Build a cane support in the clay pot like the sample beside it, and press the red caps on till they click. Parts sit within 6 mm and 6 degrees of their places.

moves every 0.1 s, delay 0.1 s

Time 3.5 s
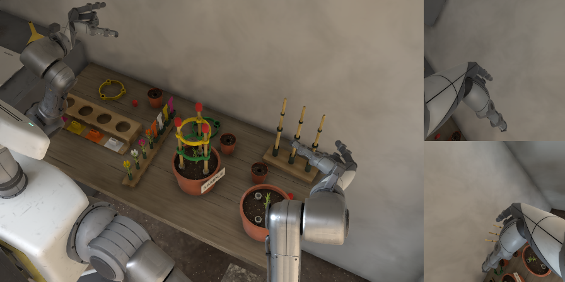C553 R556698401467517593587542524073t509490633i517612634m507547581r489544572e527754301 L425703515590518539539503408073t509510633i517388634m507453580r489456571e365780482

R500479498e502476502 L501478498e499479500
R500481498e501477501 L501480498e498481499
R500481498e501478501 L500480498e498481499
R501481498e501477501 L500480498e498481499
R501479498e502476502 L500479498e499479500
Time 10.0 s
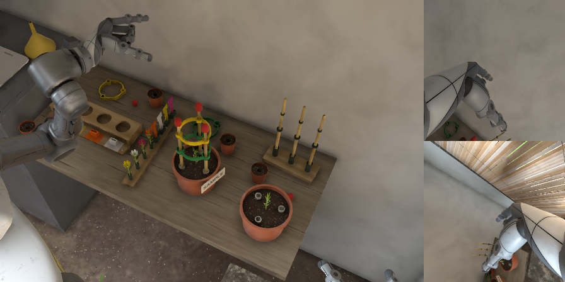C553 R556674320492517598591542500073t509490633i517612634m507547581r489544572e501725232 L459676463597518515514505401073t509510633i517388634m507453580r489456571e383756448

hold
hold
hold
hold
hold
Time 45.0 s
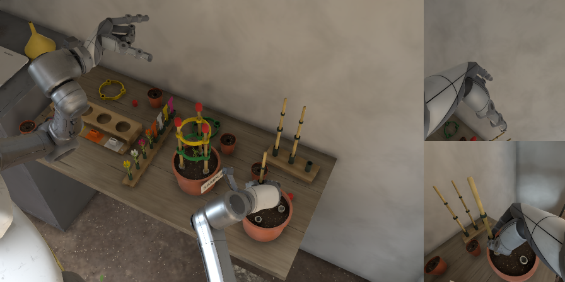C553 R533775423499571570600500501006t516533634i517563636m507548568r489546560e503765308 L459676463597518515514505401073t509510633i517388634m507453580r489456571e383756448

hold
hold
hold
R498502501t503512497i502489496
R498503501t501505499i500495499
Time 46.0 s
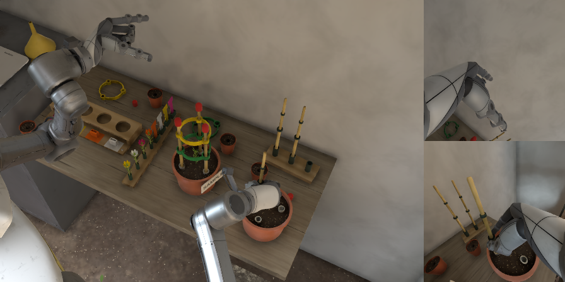C553 R533775423499571570600500501009t515532634i517565636m507548568r489546560e503765308 L459676463597518515514505401073t509510633i517388634m507453580r489456571e383756448

R498501499t499494500i499508500m500500502r500499502
R498497491t499491500i499512500m500499505r500499506
R499492482t498489500i499513500m500497506r500498508
R498491478t499491500i500510500m500499507r500498507
R499492480t499495500m500500507r500499505
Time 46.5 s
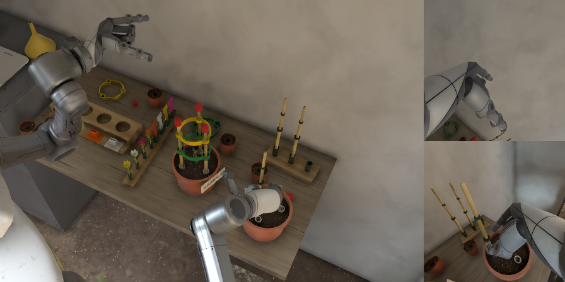C553 R533773418499571570600500501025t514521634i516578636m507546573r489544567e503765304 L460676463597518515514505401073t509510633i517388634m507453580r489456571e383756448

R505494489500498500500t500499500m500501506e516485465
R513496499500496500500t500501500r500500502
R525497509499493500500
R535497516499490500500
R541497526500487500500e533464491
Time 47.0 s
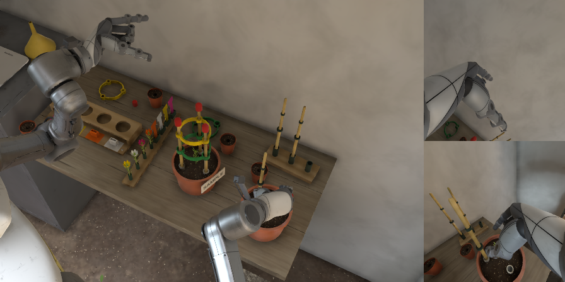C553 R539770415495571570600500506029t513519634i517582636m507547580r489544571e509760299 L459676463597518515514505401073t509510633i517388634m507453580r489456571e383756448

R543499534500484500500
R538502542500482500500
R532505548501481500500
R526507552501481500500
R521510552500481500500
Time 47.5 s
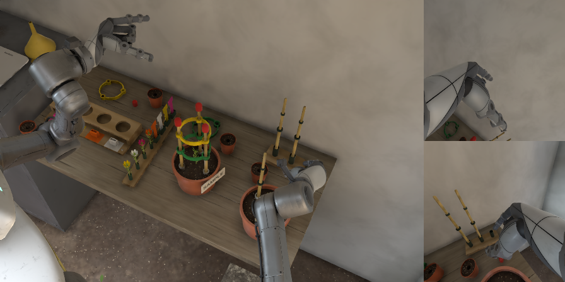C553 R560771436472571565592501538029t513519634i517582636m507547580r489544571e522745309 L460676463597518515514505401073t509510633i517388634m507453580r489456571e383756449

R520509547499483498500
R522506539499488497500e507457552
R517503528500494500500e497472546
R506503519501497503500
R498502509
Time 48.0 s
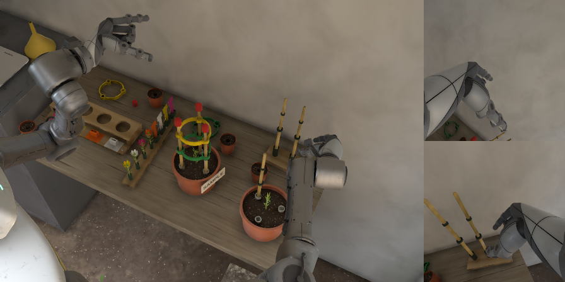C553 R571774456459571557582501558029t513519634i517582636m507547580r489544571e525727336 L460676463597518515514505401073t509510633i517388634m507453580r489456571e383756449

R495500502500500500500
hold
hold
hold
hold
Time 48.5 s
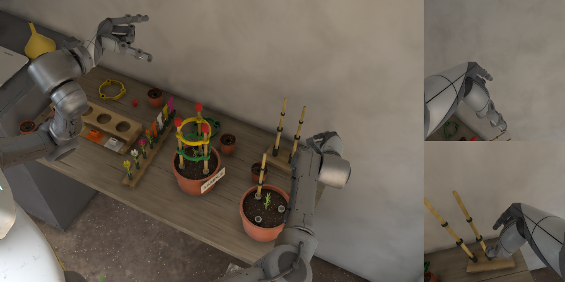C553 R572775459457571556579499561029t513519634i517582636m507547580r489544571e523724342 L459676463597518515514505401073t509510633i517388634m507453580r489456571e383756448

hold
hold
hold
hold
hold
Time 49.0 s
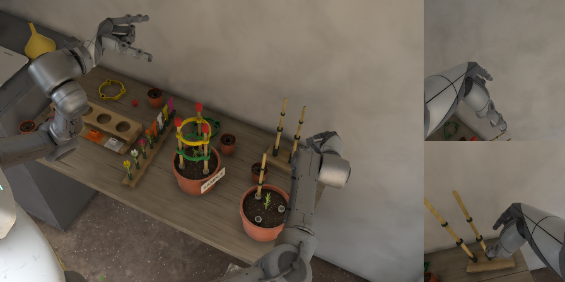C553 R572775459457571556579499561029t513519634i517582636m507547580r489544571e523724343 L459676463597518515514505401073t509510633i517388634m507453580r489456571e383756448

hold
hold
hold
hold
hold
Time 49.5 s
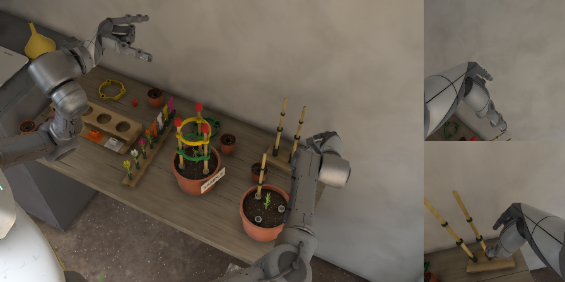C553 R572775459457571556579499561029t513519634i517582636m507547580r489544571e523724343 L459676463597518515514505401073t509510633i517388634m507453580r489456571e383756448

hold
hold
hold
hold
hold
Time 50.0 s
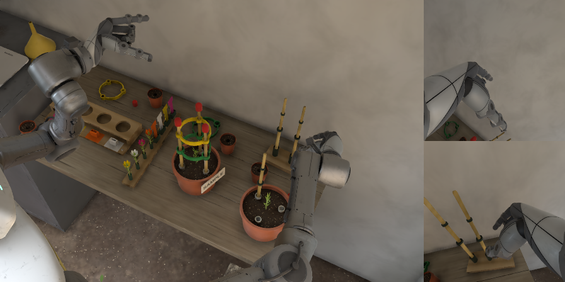C553 R572775459457571556579499561029t513519634i517582636m507547580r489544571e523724343 L459676463597518515514505401073t509510633i517388634m507453580r489456571e383756448

hold
R494497496499504503500
hold
R494498497t500502500i499497500
R490500502499504503500t501505500i500494500
